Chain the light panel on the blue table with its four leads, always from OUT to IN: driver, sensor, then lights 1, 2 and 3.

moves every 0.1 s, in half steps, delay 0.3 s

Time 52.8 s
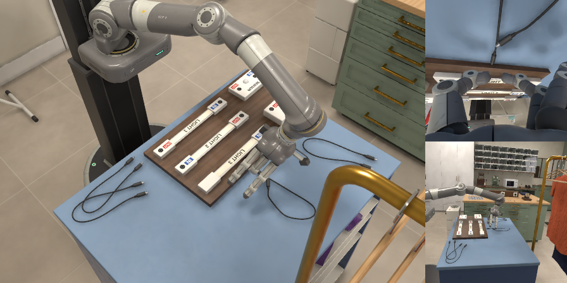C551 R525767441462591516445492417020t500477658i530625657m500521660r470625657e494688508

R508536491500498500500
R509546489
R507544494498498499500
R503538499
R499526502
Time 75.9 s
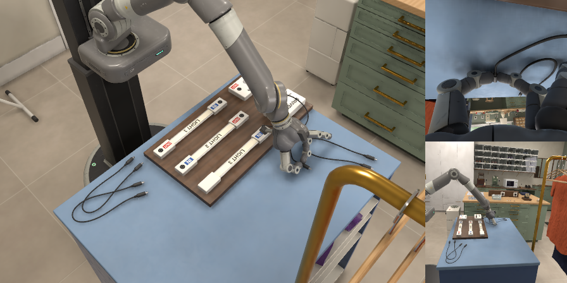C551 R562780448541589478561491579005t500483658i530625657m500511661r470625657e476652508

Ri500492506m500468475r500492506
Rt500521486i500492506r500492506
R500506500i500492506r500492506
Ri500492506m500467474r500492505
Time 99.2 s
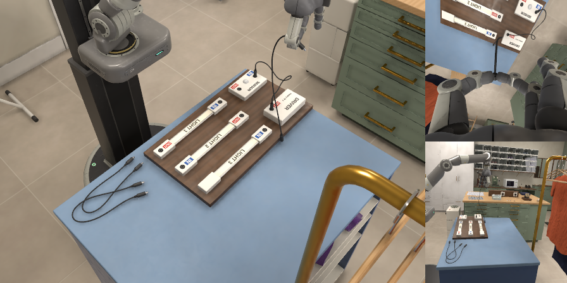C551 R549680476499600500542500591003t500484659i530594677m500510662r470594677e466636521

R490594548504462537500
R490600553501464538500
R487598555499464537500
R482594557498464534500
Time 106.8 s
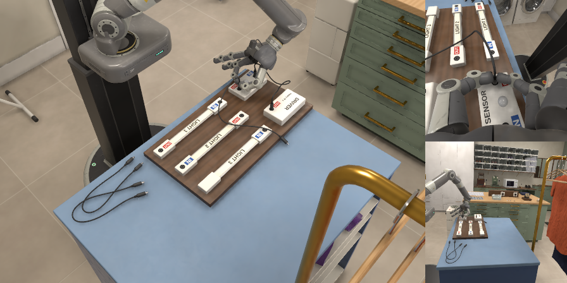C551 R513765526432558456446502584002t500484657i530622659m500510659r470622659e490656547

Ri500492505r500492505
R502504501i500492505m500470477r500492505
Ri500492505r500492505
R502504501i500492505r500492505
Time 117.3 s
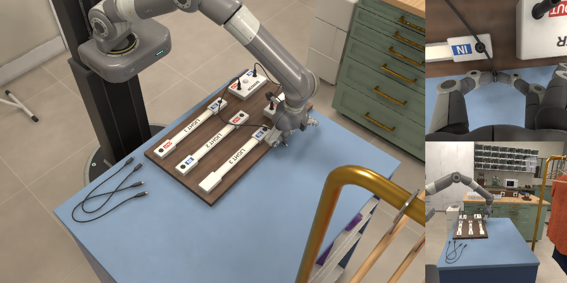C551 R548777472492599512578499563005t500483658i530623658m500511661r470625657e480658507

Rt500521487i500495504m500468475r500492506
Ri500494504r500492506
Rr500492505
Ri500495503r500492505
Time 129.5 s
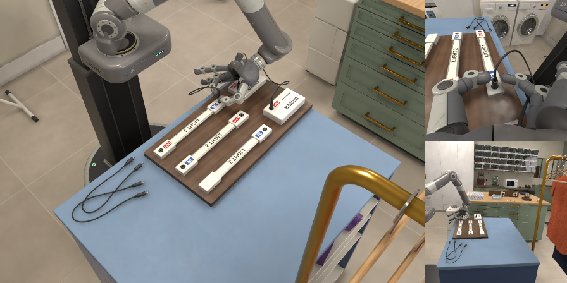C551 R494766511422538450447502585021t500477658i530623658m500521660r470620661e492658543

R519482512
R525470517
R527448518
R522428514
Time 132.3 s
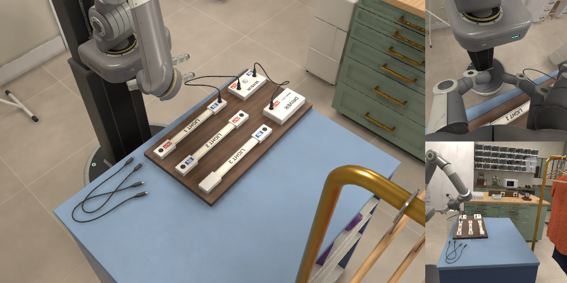C551 R442733498479564574595495531021t500477658i530624657m500521660r470623659e439622517

R465518413487554499500
R465518415489554500500e486522457
R467518416488556502500e488524458
R467520414488556502500e487522460
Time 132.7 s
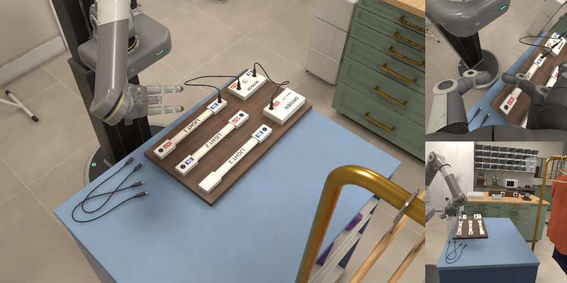C551 R436736481508568573600494495021t500477658i530624657m500521660r470623659e435627505

R471526416490554502500
R477538418489554504500
R485552419489554506500
R491564424491552507500
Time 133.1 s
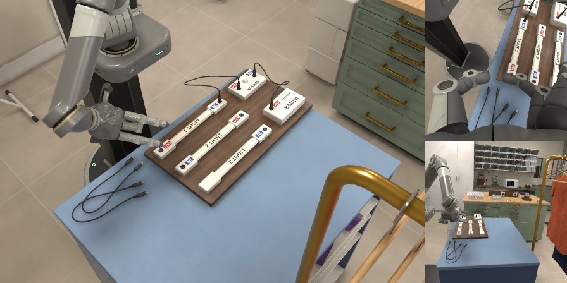C551 R427741458539574555586492450021t500477658i530624657m500521660r470623659e432632494

R497574431491548505500e524548460
R500580439493544506500
R505574454493534506500
R505560469494522504500
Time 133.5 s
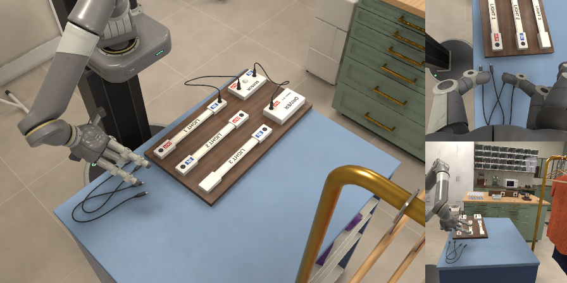C551 R423752440554578531559491420021t500477658i530624657m500521660r470623659e432640484

R506540485497512503500
R507524494
R506510501498502499500
R504502502
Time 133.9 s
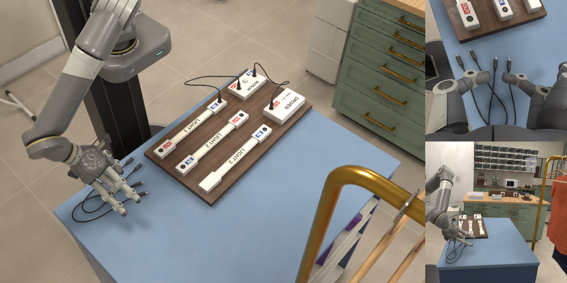C551 R422768429557581514537489408021t500477658i530624657m500521660r470623659e436651476

hold
hold
hold
R507504503501500498500
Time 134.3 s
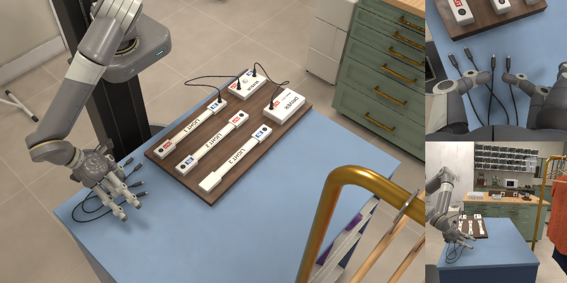C551 R423771428557581512535489407021t500477658i530624657m500521660r470623659e436652475

R515510506502498494500
R521520507504498491500e500520485
R523528508505498489500
R517532507503500493500
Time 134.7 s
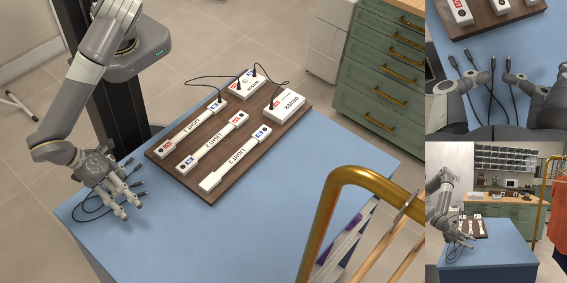C551 R424772428558580512535489407021t500477658i530624657m500521660r470623659e436653475

R507530503
R506524502
R504514502
R499506502
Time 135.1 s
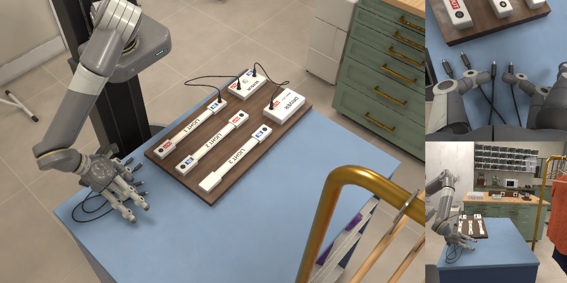C551 R428778430563576515535489407021t500477658i530624657m500521660r470623659e436657472

Rt500504500m500495500
R500506500
Rt500504500m500495500
Rt500504500m500495500
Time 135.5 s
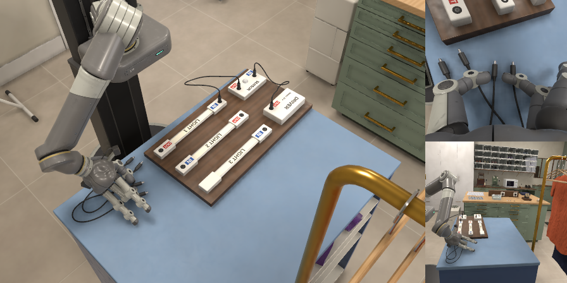C551 R429780430563576514535489407020t500477658i530624657m500521660r470623659e436659471

Rm500495500
Rt500504500m500495500
Rt500504500m500495500
Rt500504500m500495500
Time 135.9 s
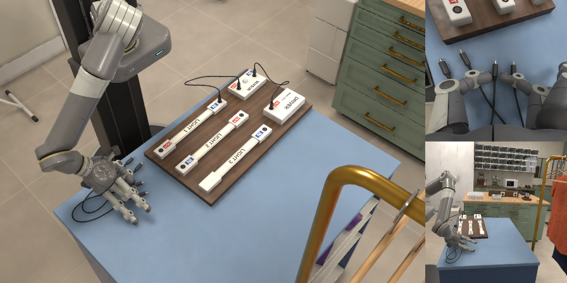C551 R429780430563577514535489407011t500481658i530624657m500515660r470623658e436659471

Rt500501501m500498500
Rt500507496i500497503m500487492r500499500
Rt500515491i500495505m500476483r500496503
Rt500521486i500492506m500468474r500493506
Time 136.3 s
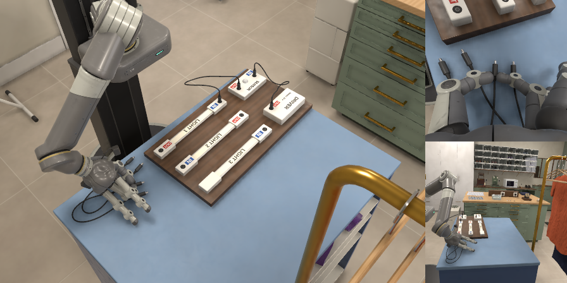C551 R429780430563577514535489407004t500483658i530624657m500511661r470623658e436659471

Ri500492506r500491507
Rt500522485i500492506m500467474r500491507
Ri500492505r500490507
Ri500492505r500492506
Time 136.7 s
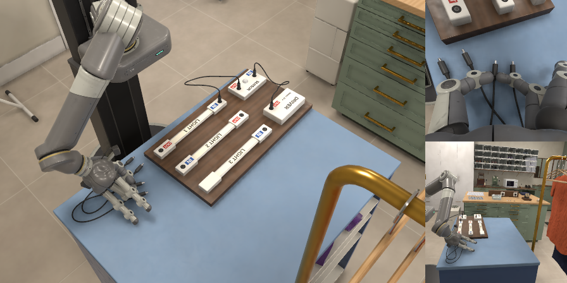C551 R429780430563577514535488407004t500483658i530620661m500510661r470620661e436659471

R501508503i500492505
Rt500523485i500492505r500492506
Ri500492505
Ri500491504
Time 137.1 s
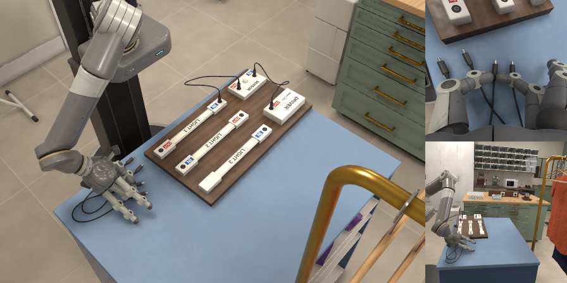C551 R429780430563577513535487407004t500483659i530609668m500510661r470618663e436659471

hold
Ri500495502m500466473
hold
hold
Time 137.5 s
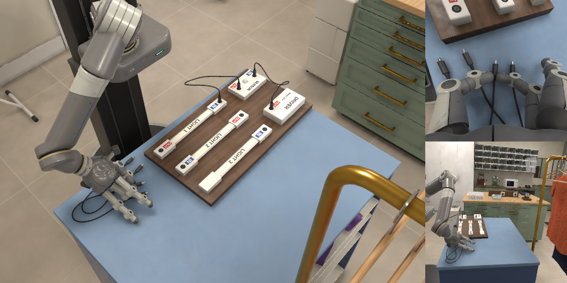C551 R429780430563577513535487407003t500483659i530600674m500510661r470618663e436659471

R501502503
R504492502
R504472502
R506446502501500503500t500523484r500492505
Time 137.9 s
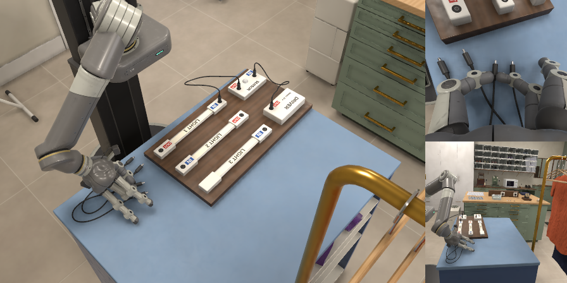C551 R429780430563577513535487407003t500483659i530595676m500510661r470617663e436659471

R509420499499500506500t500521486i500498501m500469476r500492505e519448547
R513400499499500508500t500518488i500493503m500473481r500492505e524438560
R518388499498500510500t500515491i500494502m500478485r500492505e521430572
R519382497497500512500t500517489i500498501m500475482e517430581
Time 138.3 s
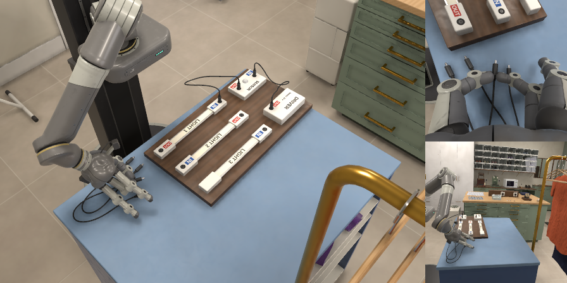C551 R430771430562578513535488407003t500483659i530595676m500510662r470608670e436654474

R520382498496500514500t500519487i500503499m500472479r500498501e512436584
R520382498496502514500t500521486m500469476r500501499e506440583
R520380498497502512500t500522484i500503499m500467473e498448580
R520380498495500511500t500523483m500465471r500500499e492456575
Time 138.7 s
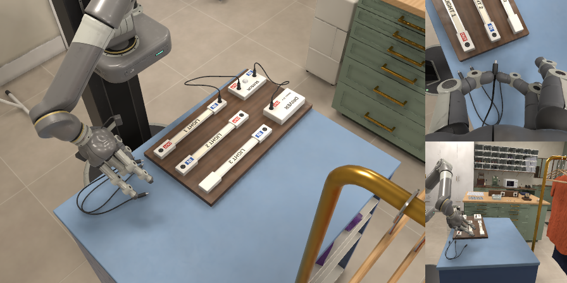C551 R433746430555583510535489407003t500483660i530590678m500510662r470600675e441639491

R521382496495500511500r500498501e488462569
R521382496497500512500r500497501e485468559
R520380498496500514500r500496502e484474552
R520382498496500514500e485478546
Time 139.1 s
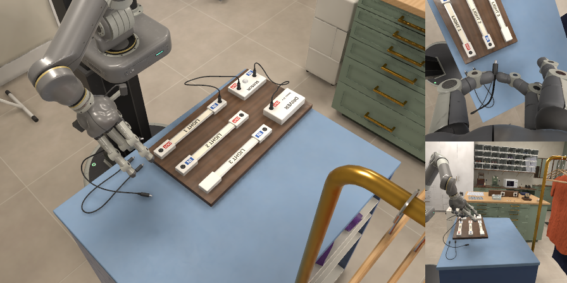C551 R437719429546589506535488407003t500484660i530593677m500510662r470600674e441626509

R520382498497500512500r500497501e486484533
R521382496497502512500e489490521
R519384495497502512500e493496510
R518388495497500512500e499500497
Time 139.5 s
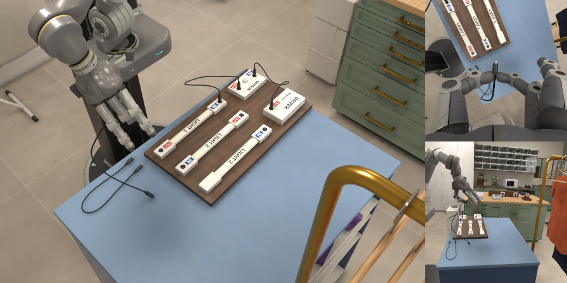C551 R442693429537593502535488407003t500484660i530593677m500510662r470597676e437620522

R511398490497502512500e504506485
R503412484497502512500e510512472
R494428478498502514500
R490442474498504514500
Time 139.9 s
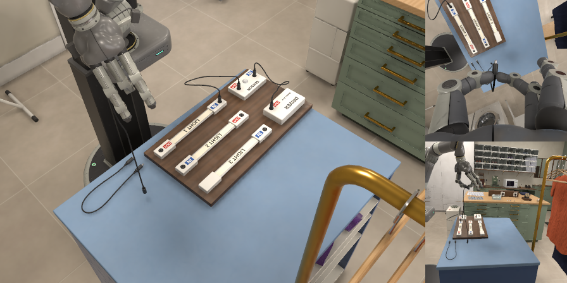C551 R445667428528596498534489407003t500484660i530593677m500510662r470595676e435618525

R486462468499506513500
R483478464498506514500
R485498459499506517500
R487514455499508517500
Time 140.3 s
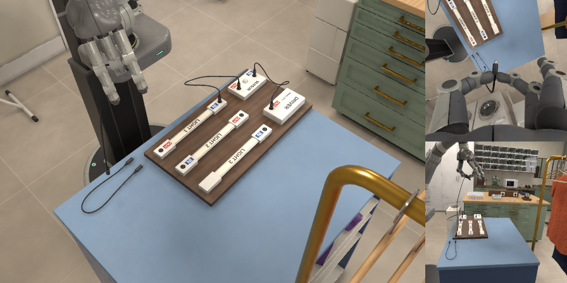C551 R444652423518598495533490406003t500484660i530593677m500510662r470595676e437621518

R489532450499508517500
R488548447498508519500t500522485m500467474r500499500
R489564450498508521500t500519487i500499500m500471479r500498501
R494576458497508523500t500520486m500469476e549532486
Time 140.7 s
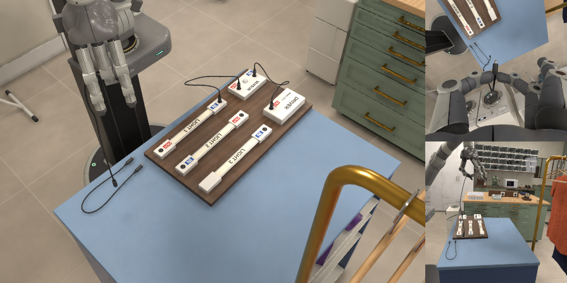C551 R440651413504600494528493404003t500484660i530593677m500510662r470595676e439627507

R499582471497508523500t500522484i500501500m500467473r500500501e560530502
R506586481497508523500t500523483m500465471r500501500
R514590493496506524500
R520594504496506524500
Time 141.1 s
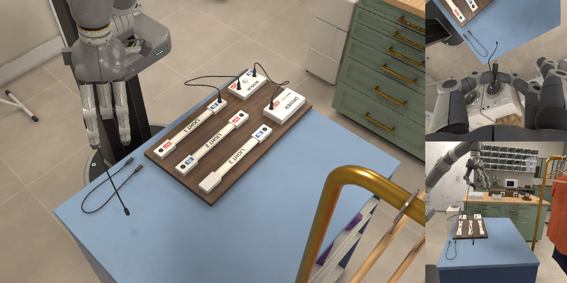C551 R437667403488599493522496403003t500484660i530592677m500510662r470593677e446634500

R524592519496506524500
R521592531498504525500e578536547
R521592542498504525500
R522592551499504523500
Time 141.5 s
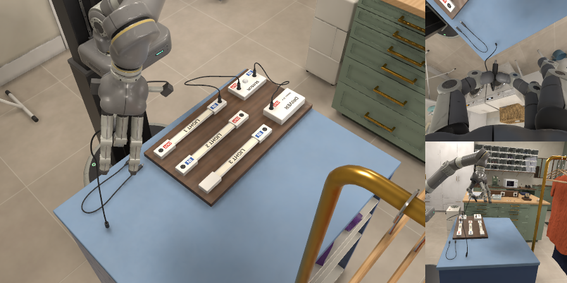C551 R440687402470595492517497402003t500484660i530594677m500510662r470594677e460640503

R517588566499504523500
R512586577499506523500e569546573
R514588584499506522500e566554574
R514588584501504522500
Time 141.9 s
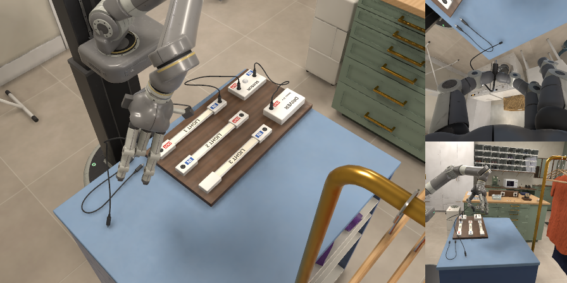C551 R444707412453588492514499401003t500484660i530594677m500510662r470594677e476648515

R512588584501504522500
R512588584501506522500
R514588584500506524500e546578565
R513588582501504522500e540582565
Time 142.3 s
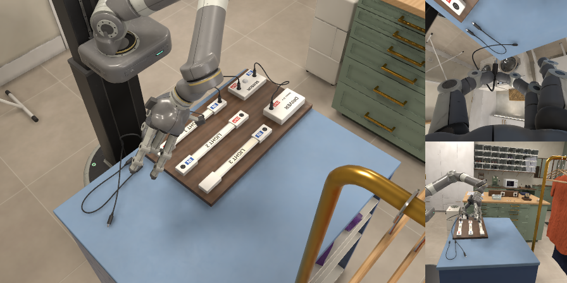C551 R446726431438578493511500401003t500484660i530594677m500510662r470594677e491659531

R511584575502504520500
R508578562504504517500
R507566544502502512500
R504552530501502507500t500522484m500467473
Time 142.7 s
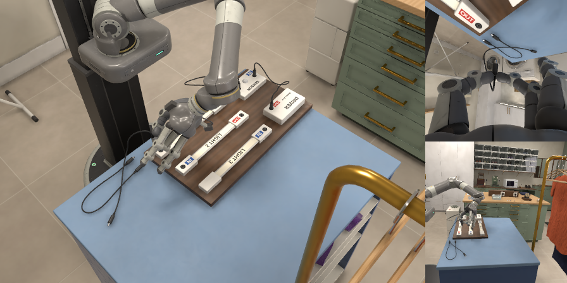C551 R448746449425566495507501400003t500484660i530594677m500510662r470594677e500676547

R502534516t500520486i500499500m500470477r500499500
R501518503t500517489i500497501m500474482r500497501
R500508500t500514491i500496501m500479486r500496501
R500502500t500512492i500498501m500481488r500498501
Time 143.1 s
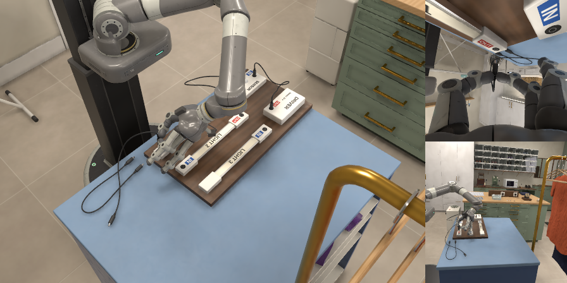C551 R450759458420559497506503400003t500484660i530594677m500510662r470594677e504688554

Ri500501500r500501500
hold
Ri500502499r500502499
R501508498501500503500
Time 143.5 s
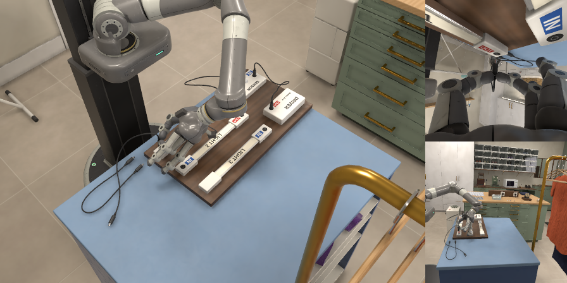C551 R450761459420560497505503400003t500483660i530591678m500510662r470591678e504689554

R501516498500500504500e505526498
R499516497
R500510500499500502500
R500508500
R500506500
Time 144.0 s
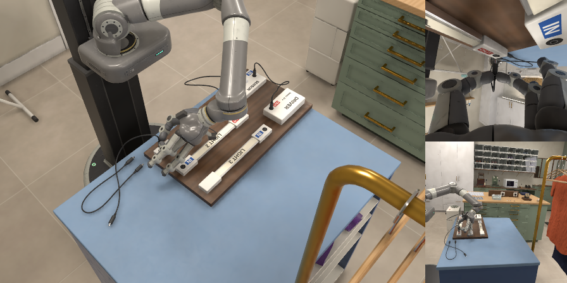C551 R450762458419558498505503400003t500483660i530593677m500510662r470593677e505691554

R500504500
R500504500
R500504500
R500504500
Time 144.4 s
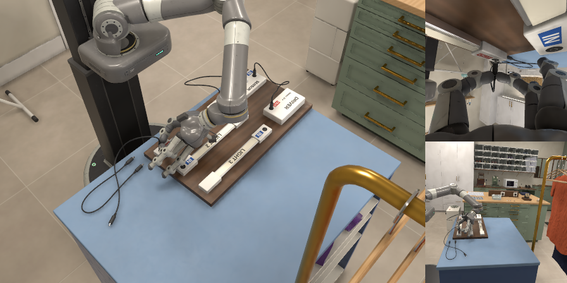C551 R450764458418558497505503400003t500483660i530593677m500510662r470593677e505693554

R500506500t500515491i500501499m500478485r500501499
R500506500t500517489m500475482
Rt500519488m500472479
Rt500520486m500469476
